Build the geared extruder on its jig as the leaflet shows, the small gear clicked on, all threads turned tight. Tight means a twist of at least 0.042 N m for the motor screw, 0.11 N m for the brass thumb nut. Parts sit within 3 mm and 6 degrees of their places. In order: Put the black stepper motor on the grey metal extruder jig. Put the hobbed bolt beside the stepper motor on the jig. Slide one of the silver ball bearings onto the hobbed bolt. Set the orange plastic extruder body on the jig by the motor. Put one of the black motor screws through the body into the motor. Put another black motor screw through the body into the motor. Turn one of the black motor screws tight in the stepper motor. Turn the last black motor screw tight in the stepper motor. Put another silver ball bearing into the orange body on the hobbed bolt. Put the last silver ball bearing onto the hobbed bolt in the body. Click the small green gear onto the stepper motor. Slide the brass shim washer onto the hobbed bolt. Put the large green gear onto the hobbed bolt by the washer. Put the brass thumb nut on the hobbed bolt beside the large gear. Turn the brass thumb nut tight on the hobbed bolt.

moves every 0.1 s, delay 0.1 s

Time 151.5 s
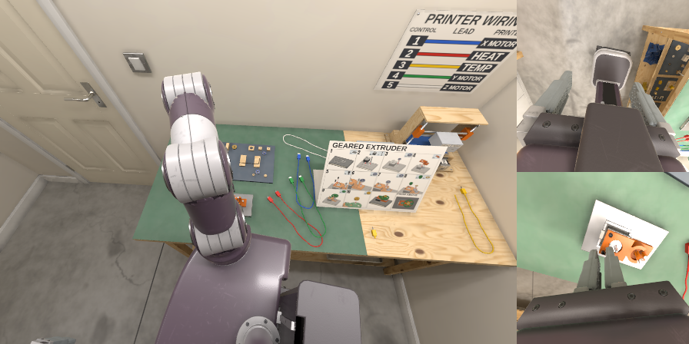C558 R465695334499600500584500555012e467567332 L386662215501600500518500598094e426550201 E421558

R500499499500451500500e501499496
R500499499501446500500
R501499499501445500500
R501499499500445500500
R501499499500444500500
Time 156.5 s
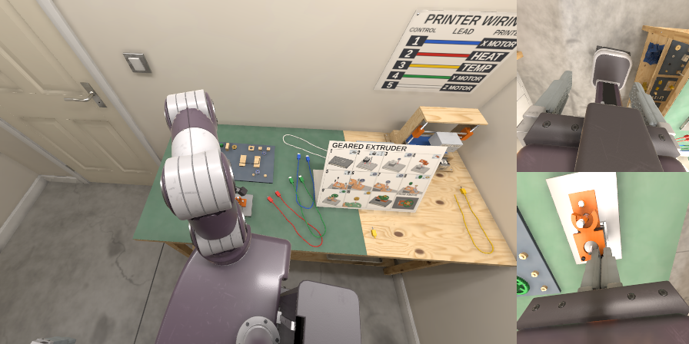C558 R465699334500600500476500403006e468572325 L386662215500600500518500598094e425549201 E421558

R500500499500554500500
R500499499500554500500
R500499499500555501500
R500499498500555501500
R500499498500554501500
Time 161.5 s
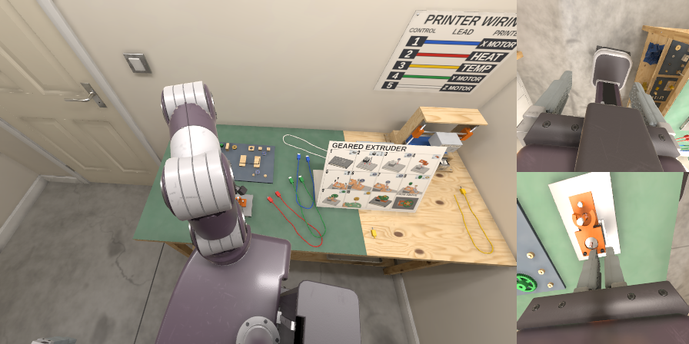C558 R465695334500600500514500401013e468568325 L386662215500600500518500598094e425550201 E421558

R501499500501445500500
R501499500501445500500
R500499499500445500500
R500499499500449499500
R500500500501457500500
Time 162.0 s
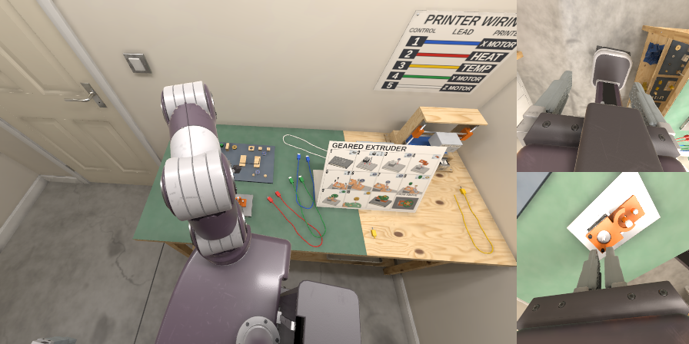C558 R465695334499600499594500465013e468568325 L386662215500600500518500598094e425550201 E421558

R500504500501472500500
R501509499500488500500
R501511499
R501513499
R500514499
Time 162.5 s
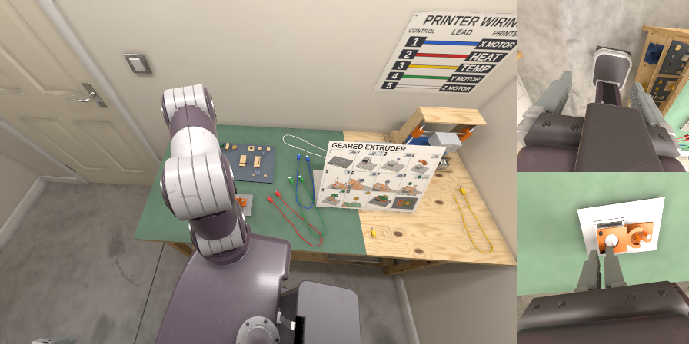C558 R464696335500600502600500500012e468570326 L386663215500600500518500598094e425550203 E421558

hold
hold
R501498500500500501500
R501498499
hold
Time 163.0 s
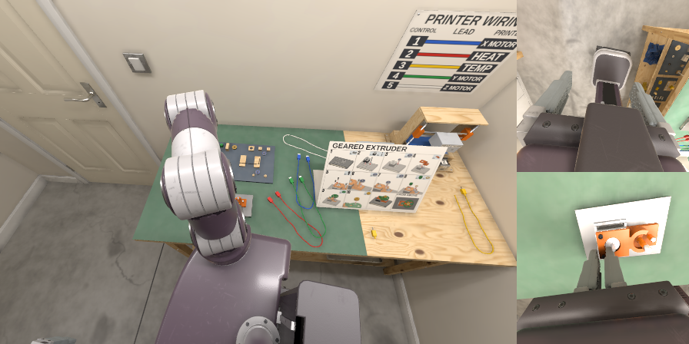C558 R465700333500600500600500500013e468573325 L386662215500600500518500598094e426550201 E421558

hold
R500499500500501500488
hold
hold
hold
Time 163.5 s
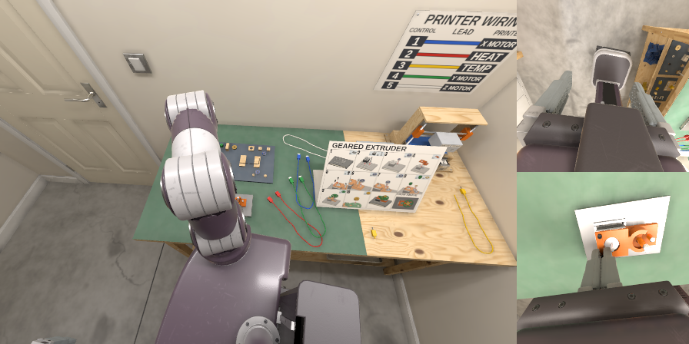C558 R465700334499600500600501499005e468573325 L386662215500600500518500598094e425550201 E421558

R500499499500508500500
R501499499500523500500
R501499499500538500500
R500499499500549500500
R500499499500555500500
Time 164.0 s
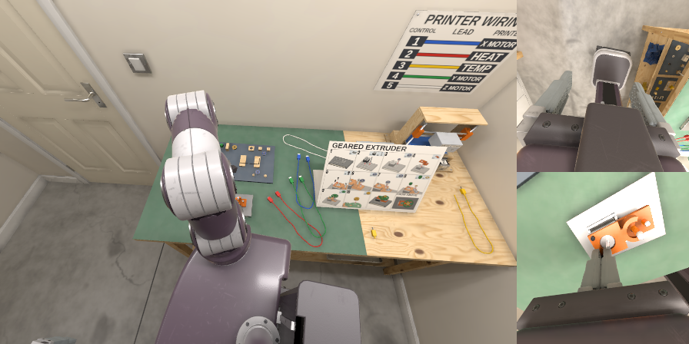C558 R465700334500600500585500448005e468573325 L386662215500600500518500598094e426550201 E421558

R501499499500555501500
R501499498500555501500
R501500498499555500500
R501500498499556500500
R501500498500555500500
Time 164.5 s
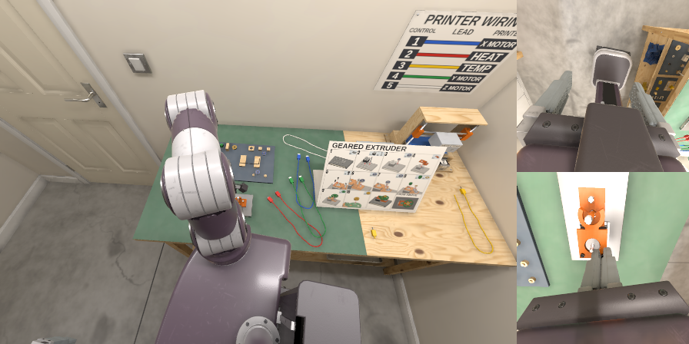C558 R465700334500600500494500400005e468573325 L386662215500600500518500598094e426550201 E421558

R501499498500556500500
R501499498499556501500
R501499498499555501500
R500499497499555500500
R500499497500555500500
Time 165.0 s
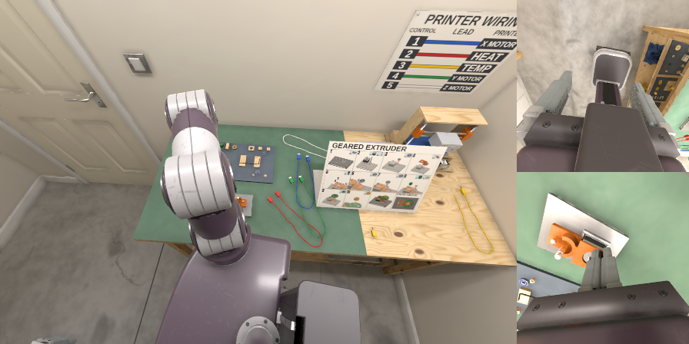C558 R465700334500600500409500459005e468573325 L386662215500600500518500598094e425550201 E421558

R500499497500556501500
R500499498500556501500
R500500498499556500500
R500500498499556500500
R500500498500555501500e500500503
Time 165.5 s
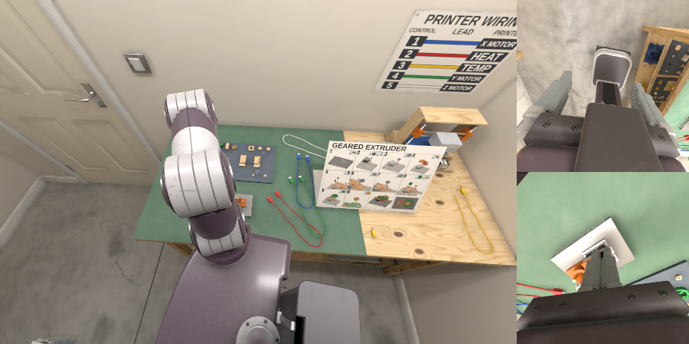C558 R465700334500600500422500563005e468573326 L386662215500600500518500598094e425550201 E421558

R500500498500555501500
R500500498499556500500
R500500498499555500500
R500500498500555500500
R500500498500556500500
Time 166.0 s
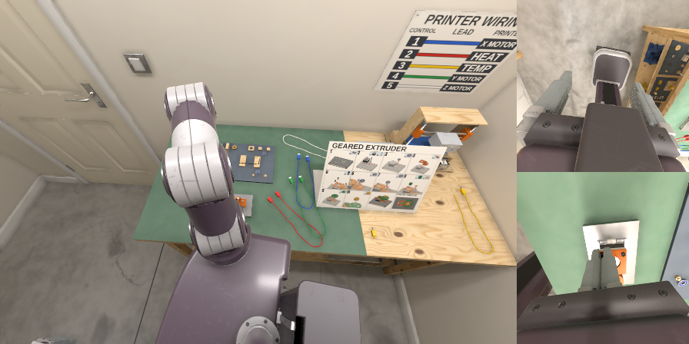C558 R465700334500600500519500598005e467572331 L386662215500600500518500598094e425550201 E421558

R499499498500555500500
R500499498499551500500
R500499498499544501500
R500499498500529500500
R500499498500513500500
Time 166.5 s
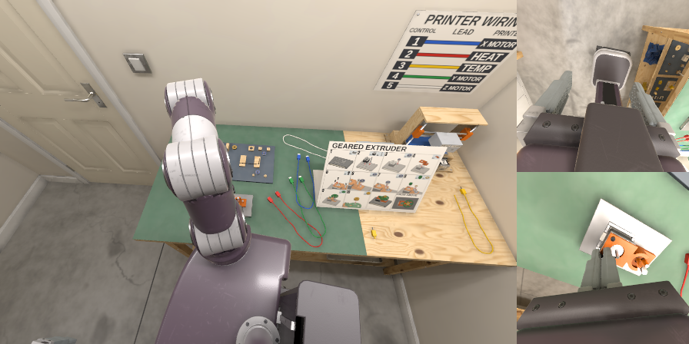C558 R465700334500600500587500549005e466572333 L386662215500600500518500598094e425550201 E421558

hold
hold
hold
R500499498500499500510
R500499498500499500507
hold
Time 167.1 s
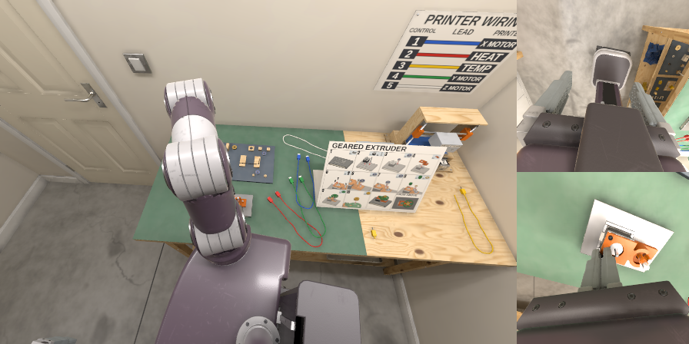C558 R465700334500600500589500546015e466572333 L386662215500600500518500598094e425550201 E421558

hold
R500495499
R501487499
R501485499500492500500
R500490500500477500500e500491501 Le501500500
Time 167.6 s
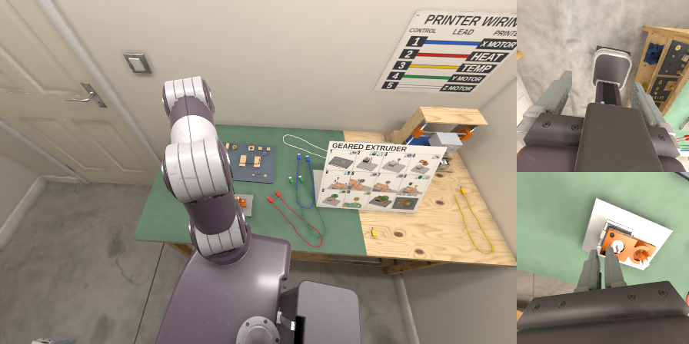C558 R465696334499600500588500548012e467568331 L386662215500600500518500598094e426550201 E421558

R500496499500463500500
R501499499500454500500
R501499500500449500500
R501499499500446500500
R501499498501446500500
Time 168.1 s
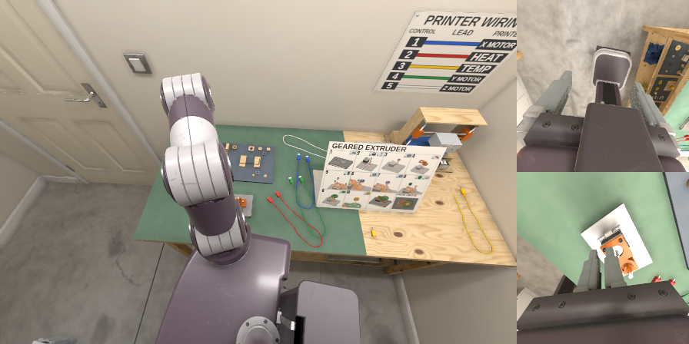C558 R465695334499600500526500597012e467568329 L386663215501600500518500598094e426550201 E421558

R501499499501446500500
R501499499500446500500
R501499499500447500500
R501500500500447500500
R500500500500447500500
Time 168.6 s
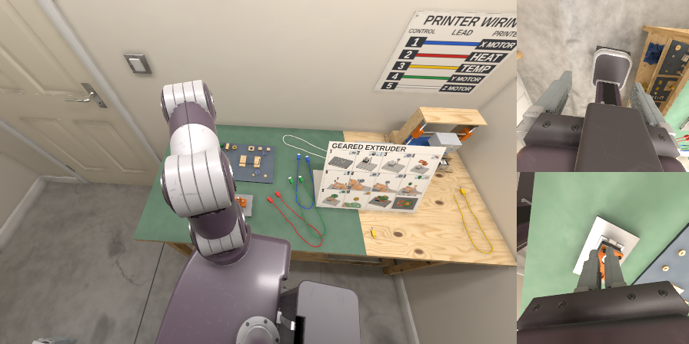C558 R465695334499600500429500570012e468568326 L386663215500600500518500598094e426550201 E421558

R500499499500447500500
R501499499501447500500
R501499499501447500500
R501499499500447500500
R501499500500447499500
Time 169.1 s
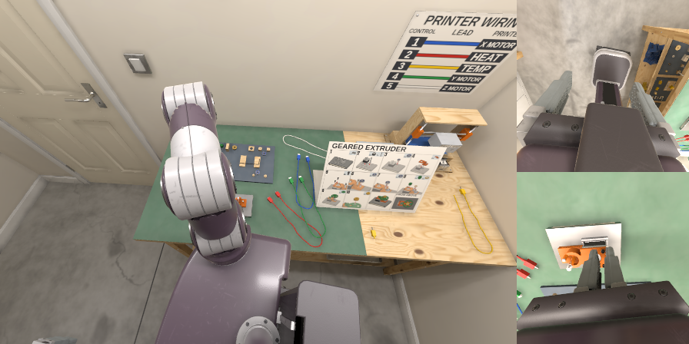C558 R465695334499600500403499474012e468568326 L386663215500600500518500598094e426550201 E421558

R500499500501447499500
R500499500501447500500
R501499499500447500500
R501500499500451500500
R500501499500459500500
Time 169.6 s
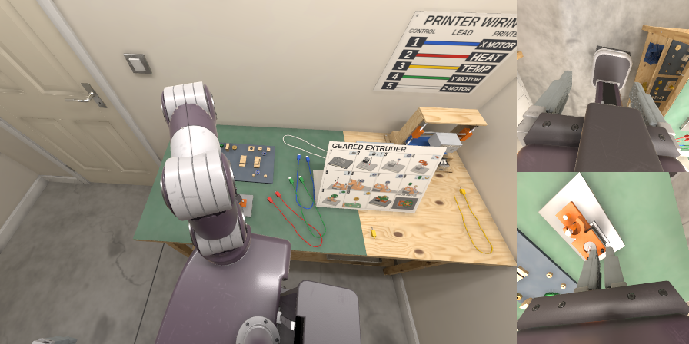C558 R465695334499600500473499404012e469568325 L386663215500600500518500598094e426550201 E421558

R500504499501473500500
R500509500501489500500
R501510500
R501508499500500500500
R500504499
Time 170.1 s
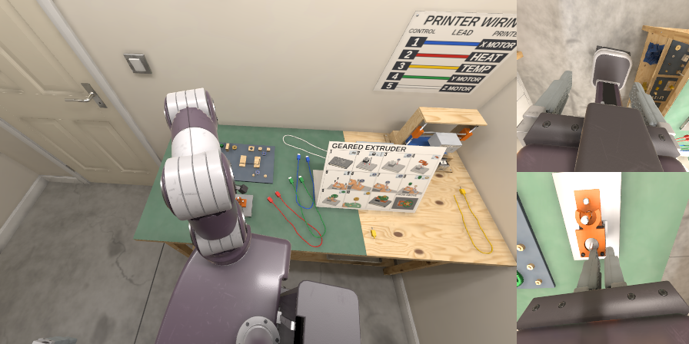C558 R465699334499600500506500400012e469573325 L386663215500600500518500598094e426550201 E421558

hold
hold
R501499499500500500496
hold
R501500499500500500497
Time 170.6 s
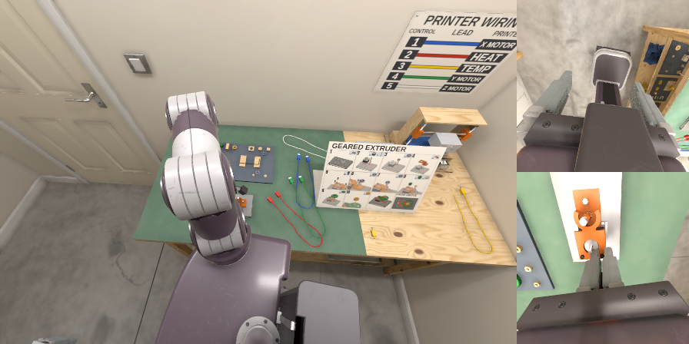C558 R465700334499600500507500400007e469573325 L386663215500600500518500598094e426550201 E421558

hold
R501500498500503500500
R501500498500515500500
R501500498500530500500
R501500498499542500500
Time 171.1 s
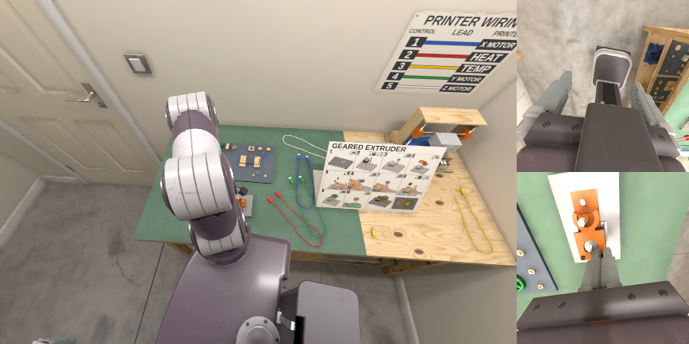C558 R465700334499600500490500400005e469573324 L386663215500600500518500598094e426550201 E421558

R501500498499551500500
R501500498499554500500
R501500498499553500500
R501500498500553500500
R500500497500554501500
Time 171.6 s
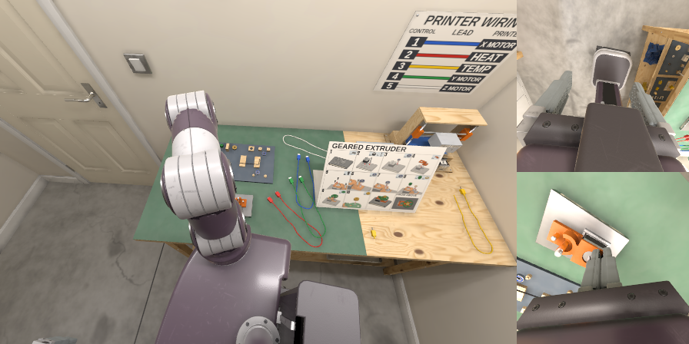C558 R465700334500600500412500453005e468573325 L386663215500600500518500598094e426550201 E421558

R500500497500554501500
R500500498499553501500
R500500498499554500500
R500500498499554500500
R500500498500554500500
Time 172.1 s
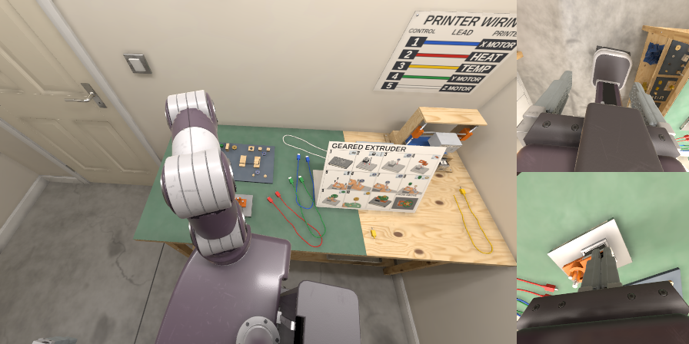C558 R465700334500600500415500553005e468573325 L386663215500600500518500598094e426550201 E421558

R500500498500553501500
R500500498500554501500e499500508
R500500498499555500500
R500500498499554500500
R500500498500553500500e497500512 Le501500500
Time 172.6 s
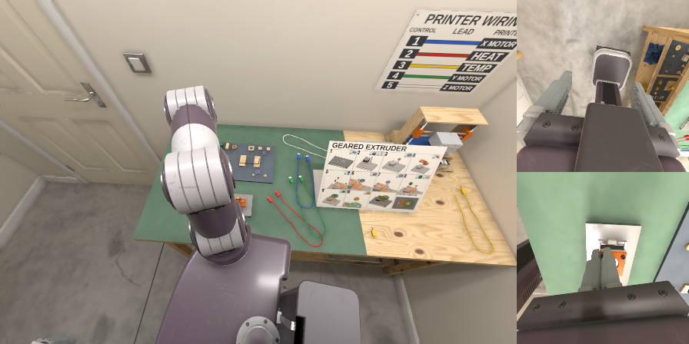C558 R465699334500600500503500600005e467572328 L386662215500600500518500598094e426550201 E421558

R500500498500554500500
R500500498499553500500
R500500498499546501500
R500500498500537500500
R501500498500520500500
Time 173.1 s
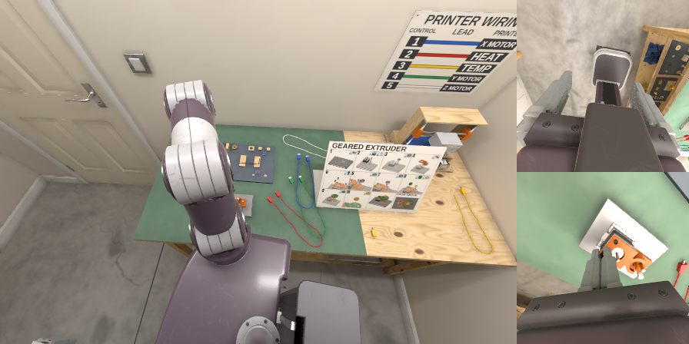C558 R465700334499600500583501556005e466572332 L386663215501600500518500598094e426550201 E421558

R500500498500507500500
hold
hold
R500500498500499501510
R500500498500499501508
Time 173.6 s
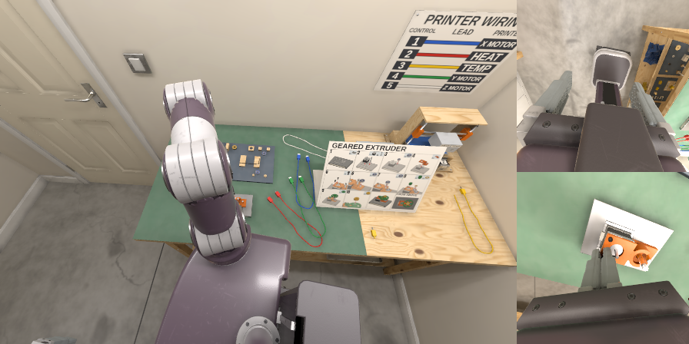C558 R464700334500600500589500545005e466572332 L386662215500600500518500598094e426550201 E421558

hold
hold
R501499500
hold
hold
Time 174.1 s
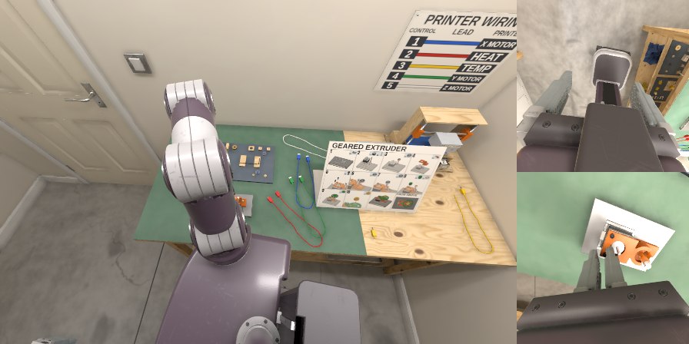C558 R465700334499600500589501545013e466572333 L386662215500600500518500598094e426550201 E421558

hold
R500491499
R500484499500497500500e500485497 Le501500500
R501487499500484500500
R501493499500470500500
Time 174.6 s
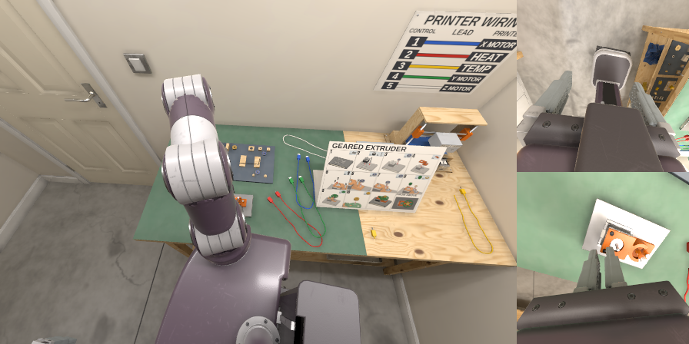C558 R465696334499600500584501555013e467568331 L386663215500600500518500598094e426551201 E421558

R501497499500457500500 Le497498501
R501499500500449500500
R501500500501446500500
R500499500501445500500
R501499499500445500500
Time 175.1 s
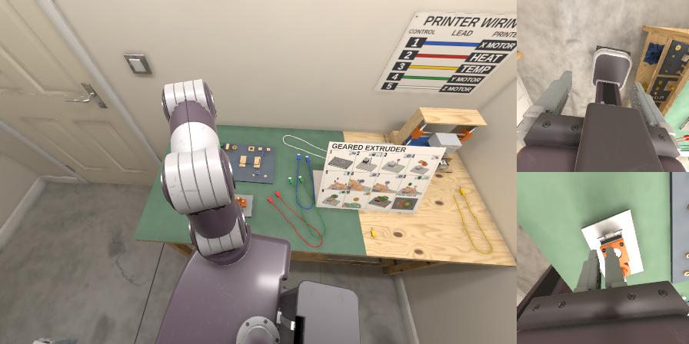C558 R465696334499600500503500600013e468568326 L386663215501600500518500598094e426551201 E421558

R501499499500445500500
R501499500501446500500
R501499500501445500500
R501499499500445500500
R501500499500446499500
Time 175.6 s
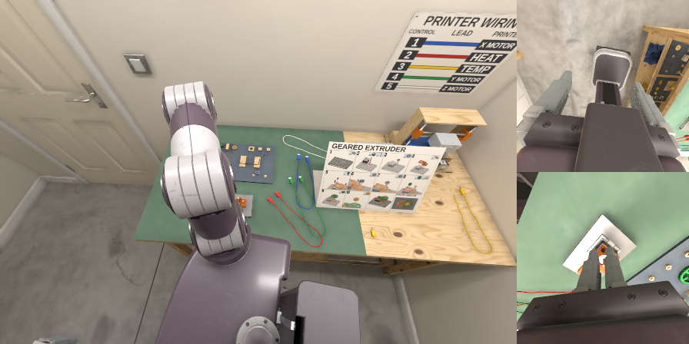C558 R465695334499600500414499550013e468568326 L386663215500600500518500598094e426551201 E421558

R500500500501446500500
R500499500500447500500
R501500499500454499500
R501502499500463500500
R501507500500480500500
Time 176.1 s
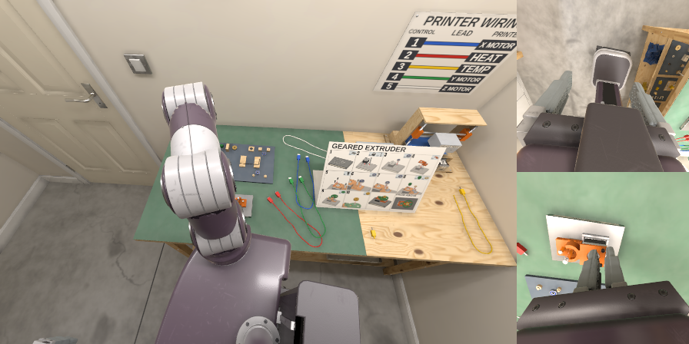C558 R465696334499600500408499461013e468569326 L386663215500600500518500598094e426551201 E421558

R501511500
R500510499500500500500
R500506499
hold
R501499499501500500500
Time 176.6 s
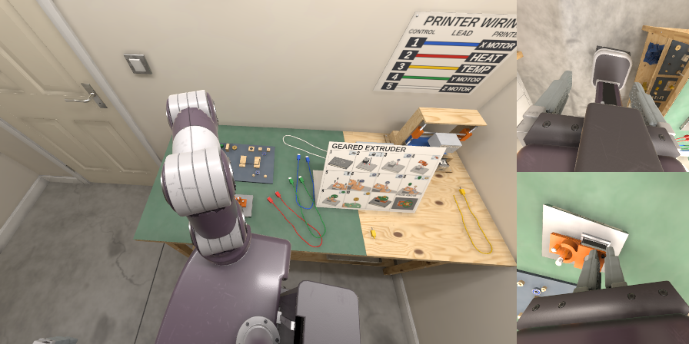C558 R465701334499600499410499456013e468574326 L386663215500600500518500598094e426551201 E421558

hold
hold
R500500499500500500495
hold
R500499499500500500497
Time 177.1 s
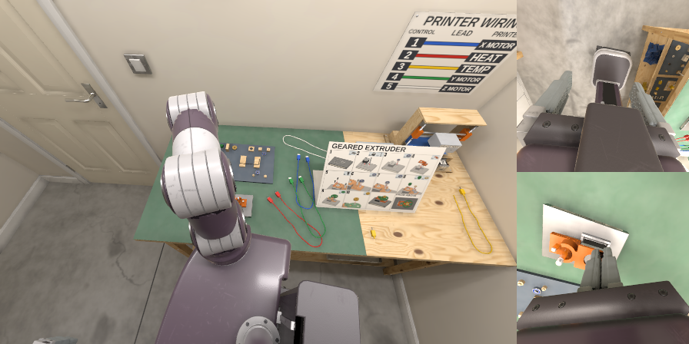C558 R465701334500600500410500456006e468574325 L386663215500600500518500598094e426551201 E421558

hold
R501499499500503500500
R501499499500515500500
R501499499500530500500
R501500499500542501500
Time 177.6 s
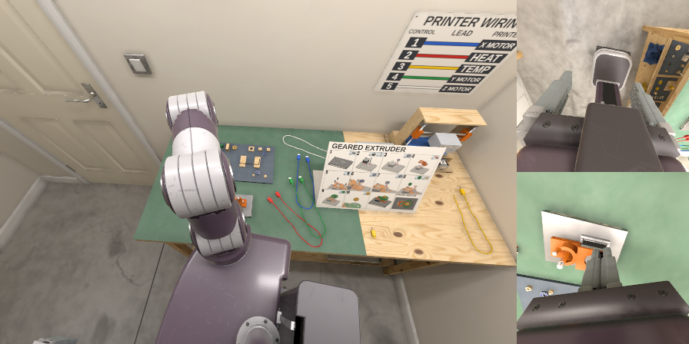C558 R465701334500600500402500478005e468574326 L386663215501600500518500598094e426551201 E421558

R501500499500551501500
R501500499499554500500
R501500499499554500500
R501500499500553500500
R500500499500554500500
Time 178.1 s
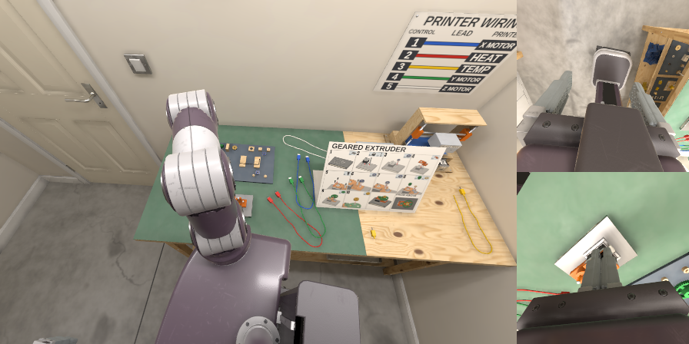C558 R465700334500600500430500571005e468573326 L386663215501600500518500598094e426551201 E421558

R500500499500554500500
R501500499500554500500
R501500499500554500500
R500500498500552500500
R500500498500546500500e497500510 Le501500500
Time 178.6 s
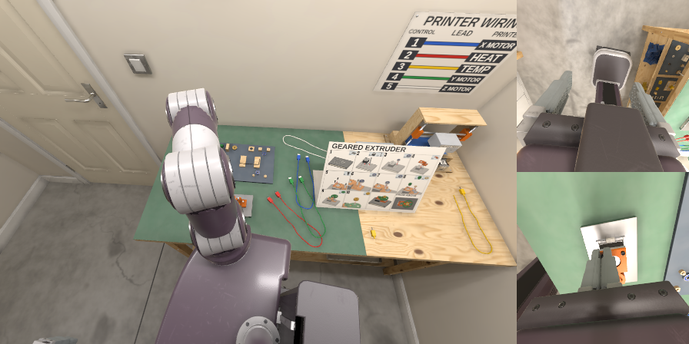C558 R465700334500600500525500597005e468573327 L386663215500600500518500598094e426551201 E421558

R500500499500536501500
R501500498499520501500
R501500498499506500500
hold
R501500498500500500500
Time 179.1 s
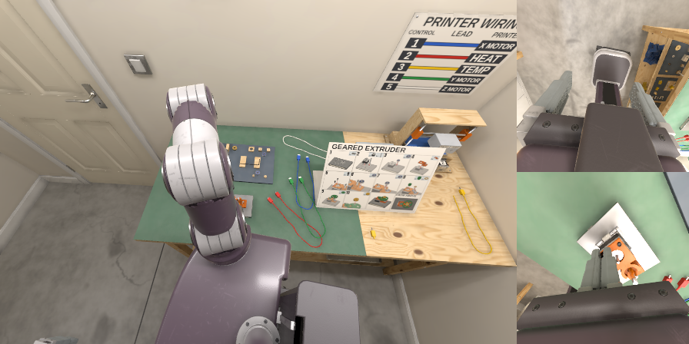C558 R465701334499600500557501582005e467574331 L386664215501600500518500598094e426551201 E421558

hold
hold
R501500498500499500510
R501500498500499500507
hold
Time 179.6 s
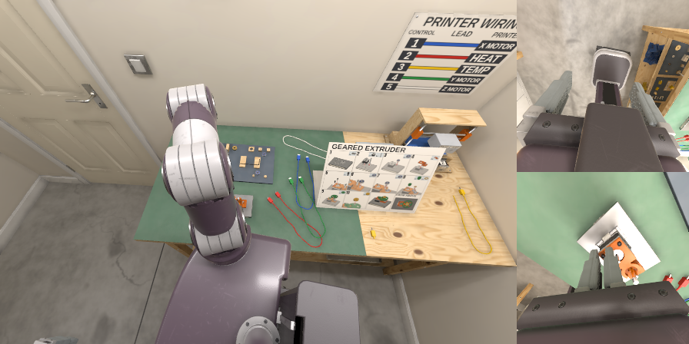C558 R465701334499600500557501582015e467574331 L386664215500600500518500598094e426551201 E421558

hold
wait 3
R500499499
hold
hold
R500491499
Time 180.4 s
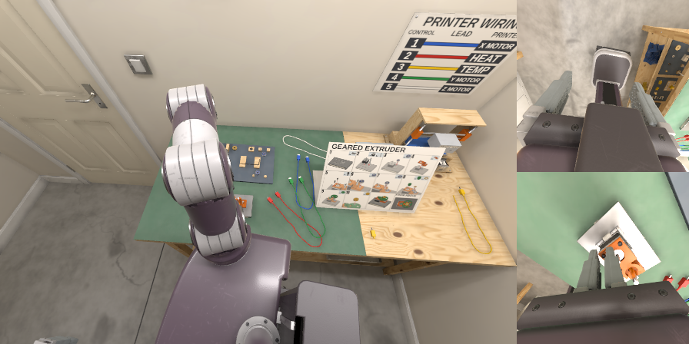C558 R465701334499600500557501582012e467574331 L386664215500600500518500598094e426551201 E421558

R501481500
R504472504500499499500
R508467512500496499500
R514469527500487499500
R521475542499477499500e520483508
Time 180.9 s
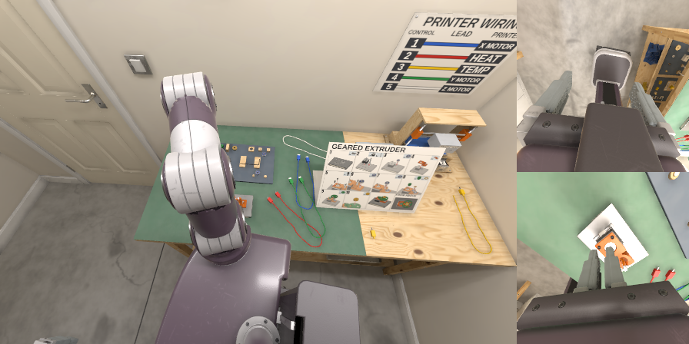C558 R467688339500600501552499586012e471560330 L386664215501600500518500598094e426551202 E421558

R525484548499470500500
R527491548500464500500
R525498543500462499500
R524502540500461499500
R523506537500461499500
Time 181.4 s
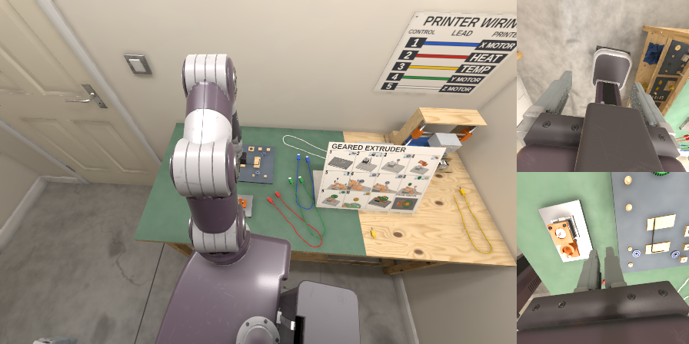C558 R479683364500600500491500600012e481562337 L386663215500600500518500598094e426551201 E421558

R523509535500462499500
R524511536500462499500
R524512536500462500500
R526514538501462500500
R528517539501463500500
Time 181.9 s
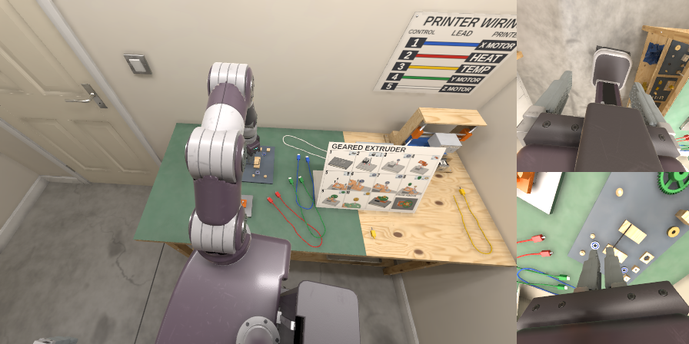C558 R491689385500600499427501568012e489575347 L386664215500600500518500598094e426551201 E421558

R527520538500469499500
R524523535501475499500
R518523526501484500500
R513521517501491500500
R508517509
